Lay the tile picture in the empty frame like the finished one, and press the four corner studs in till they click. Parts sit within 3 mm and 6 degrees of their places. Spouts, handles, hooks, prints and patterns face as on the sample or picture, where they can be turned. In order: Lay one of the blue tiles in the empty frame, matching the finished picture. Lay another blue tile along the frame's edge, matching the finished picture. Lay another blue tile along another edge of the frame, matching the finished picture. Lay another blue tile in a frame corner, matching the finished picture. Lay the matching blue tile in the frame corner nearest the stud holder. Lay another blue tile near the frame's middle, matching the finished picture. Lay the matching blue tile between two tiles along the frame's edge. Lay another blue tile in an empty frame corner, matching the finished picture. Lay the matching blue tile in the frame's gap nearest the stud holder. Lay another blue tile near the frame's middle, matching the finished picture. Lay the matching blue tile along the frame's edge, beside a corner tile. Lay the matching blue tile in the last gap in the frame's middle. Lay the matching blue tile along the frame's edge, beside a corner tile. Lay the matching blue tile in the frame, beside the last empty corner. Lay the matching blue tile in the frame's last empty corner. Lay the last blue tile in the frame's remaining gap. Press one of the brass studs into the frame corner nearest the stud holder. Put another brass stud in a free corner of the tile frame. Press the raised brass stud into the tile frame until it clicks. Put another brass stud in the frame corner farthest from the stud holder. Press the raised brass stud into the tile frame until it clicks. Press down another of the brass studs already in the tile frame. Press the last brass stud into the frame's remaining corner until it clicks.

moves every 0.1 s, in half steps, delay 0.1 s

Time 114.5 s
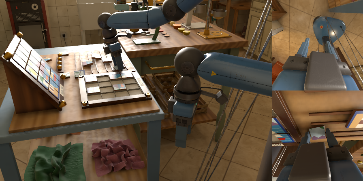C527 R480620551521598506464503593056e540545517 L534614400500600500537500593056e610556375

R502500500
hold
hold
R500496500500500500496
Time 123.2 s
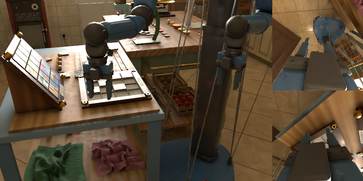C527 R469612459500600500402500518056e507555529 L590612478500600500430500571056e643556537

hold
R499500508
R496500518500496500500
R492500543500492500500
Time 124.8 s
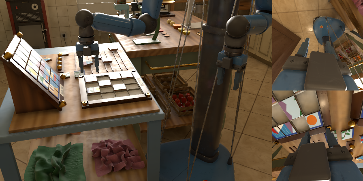C527 R447614525501600499401501487056e514570565 L590612478500600500430500571056e643556538

R387502529501484502500
R397500502501486502500
R418500486501488502500
R445498486501492502500
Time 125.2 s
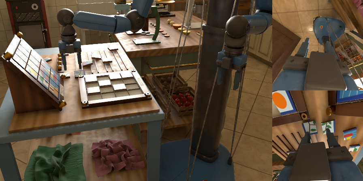C527 R425614533501600499403501476056e499565562 L590612478500600500430500571056e643556538

R473498490501496502500
R489498496
hold
hold
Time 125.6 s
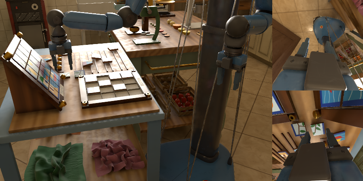C527 R417614531500600500404500472056e492561560 L590612478501600500430500571056e643556538

hold
hold
hold
R502500499
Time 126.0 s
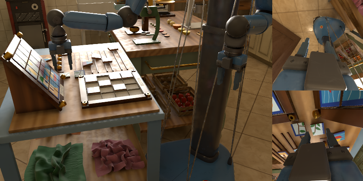C527 R417614531500600500404500472056e492561560 L590612478501600500430500571056e643556538

hold
R502500499
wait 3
R498510501
R497522502
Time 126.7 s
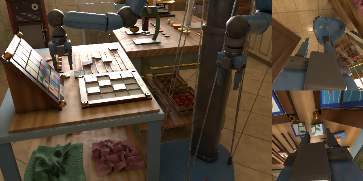C527 R418614530500600500404500472056e492561560 L590612478501600500430500571056e643556538

R497528502
R498526501498500501500
R500520500
R500514500
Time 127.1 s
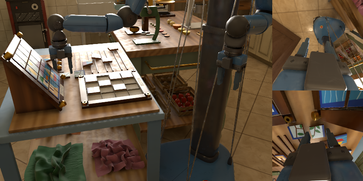C527 R417620531500600500404500472056e492561560 L590612478501600500430500571056e643556538

R500506500
hold
hold
R500500500500500500490
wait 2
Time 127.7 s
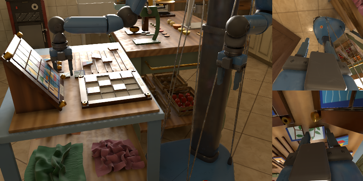C527 R417622531500600499404500472056e492561560 L590612478501600500430500571056e643556538

hold
hold
hold
R502494499500500500496
R502486499
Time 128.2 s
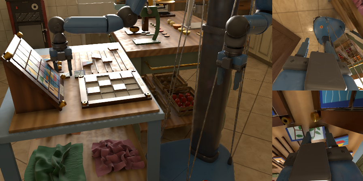C527 R417621531500600499404500472049e492561560 L590612478501600500430500571056e643556538

R504478502
R508470504
R525468507
R549472509
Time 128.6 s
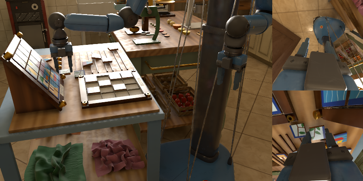C527 R418616531500600499404499472049e493562560 L590612478501600500430500571056e643556538

R572484497502502499500
R586492471
R588498447500502500500
R579500429499504498500
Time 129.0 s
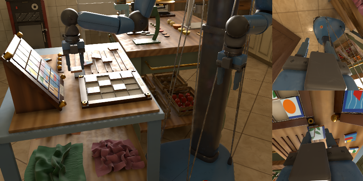C527 R435613528499600500404499473049e504567562 L590612478501600500430500571056e643556538

R568502417
R560502409499502498500
R550502413
R540502426500502500500
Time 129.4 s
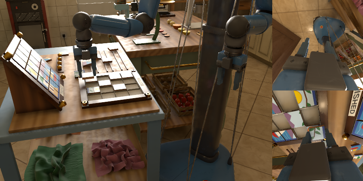C527 R451614507500600500403500475049e511568558 L590612478501600500430500571056e643556538

R527502445
R515502469
R505502486
hold
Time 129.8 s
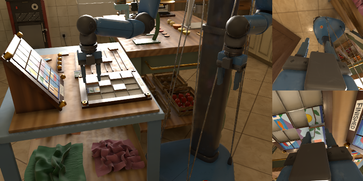C527 R455614499500600500403500476049e511567554 L590612478500600500430500571056e643556538

hold
hold
hold
R500504503
R498510507
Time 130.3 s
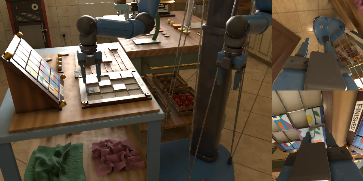C527 R455615499500600500403500476049e511567555 L590612478501600500430500571056e643556538

R498514507
R500514503
R500510500
R500506500
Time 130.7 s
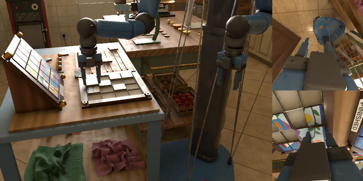C527 R454617500500600500403500476049e512567555 L590612478501600500430500571056e643556538

hold
R500500500500502500500
hold
hold
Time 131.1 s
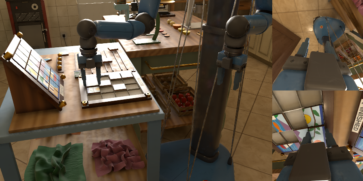C527 R454618500500600500403500477049e512567555 L590612478500600500430500571056e643556538

R500500500500500500510
R500500500500500500507
hold
hold
hold
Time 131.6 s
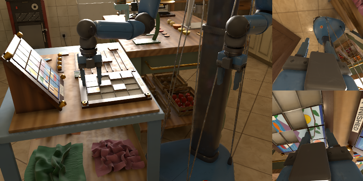C527 R454618500500600500403500477059e511567555 L590612478501600500430500571056e643556538

R500494500
R501488502
R498480507
R490478517503498500500
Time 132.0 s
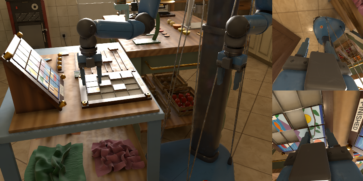C527 R454617500500600500403500477056e511567555 L590612478501600500430500571056e643556538

R474480542508498501500
R458486568512500503500
R445494590515498504500
R437502604518498504500
